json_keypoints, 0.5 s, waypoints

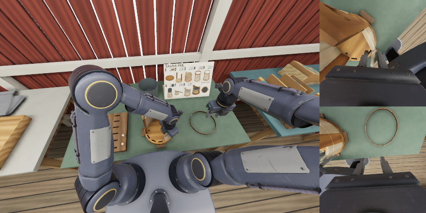R 298 -337 259, 0 0 -100, 0 -100 0, 45. L 279 -91 136, 0 0 -100, -86 -51 1, 26. Base. Camera 43 -11 771, 57 -7 -82, -13 -99 0
{"right": {"points": [298.0, -336.5, 379.0, 297.5, -304.2, 259.0, 297.6, -369.0, 259.0]}, "left": {"points": [279.5, -90.2, 256.4, 259.0, -102.4, 136.5, 298.8, -79.0, 136.2]}, "base": [0.0, 0.0, 0.000]}

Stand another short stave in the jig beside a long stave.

{"right": {"points": [297.5, -335.6, 379.5, 297.3, -303.5, 259.5, 297.3, -368.3, 259.6]}, "left": {"points": [277.1, -81.9, 315.1, 257.4, -92.7, 194.9, 297.4, -69.7, 195.2]}}
